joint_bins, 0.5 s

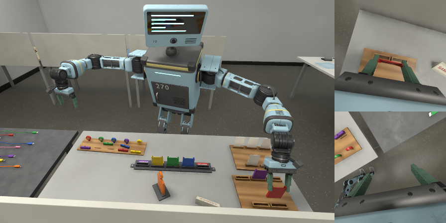R joints 112 86 -88 88 90 -92 1, 407 -603 197, 0 0 -100, 1 -100 0, 110. L joints 85 76 -73 72 78 -51 16, 553 650 124, 49 15 -86, 29 -96 0, 61. Torso joints 454. Base. Camera 1147 351 816, -79 -28 -55, -34 94 1

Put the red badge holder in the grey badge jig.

128 128 128 128 128 128 128 255 117 145 130 228 72 107 228 133 128 128 128 128
